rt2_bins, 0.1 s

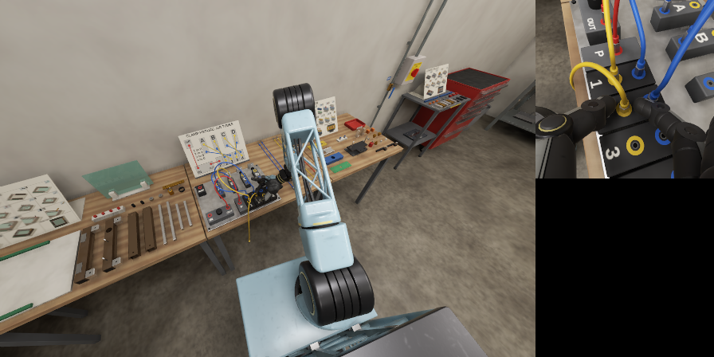R 656 46 937, 10 71 -70, 99 -15 -1, 21, tips 0 -23 176, 30 118 163, 0 21 178, -30 119 162. Base. Head -17 49. Camera 15 180 1835, 63 -20 -75, -30 -96 0

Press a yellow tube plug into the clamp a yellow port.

0 128 124 132 128 128 128 219 128 128 128 128 126 130 128 128 128 128 128 128 128 128 128 128 128
